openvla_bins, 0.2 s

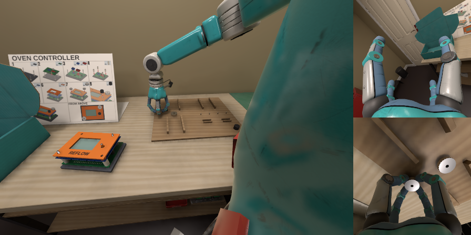R -86 -34 573, 0 81 59, 9 59 -80, 24, tips 0 -19 122, 19 0 122, 0 19 123, -19 0 123. L -453 136 -230, -60 -41 68, 78 -50 39, 126, tips 0 73 123, 73 0 123, 0 -73 123, -73 0 123. Base. Head -55 36. Camera 342, 0 -81 -59

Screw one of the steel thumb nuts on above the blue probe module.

123 113 110 132 117 122 19 128 128 128 128 128 128 128 128 127 129 128 127 128 128 128 128 128 128 255 128 128 128 128 128 128 128 128 128 128 128 128 128 128 128 128 128
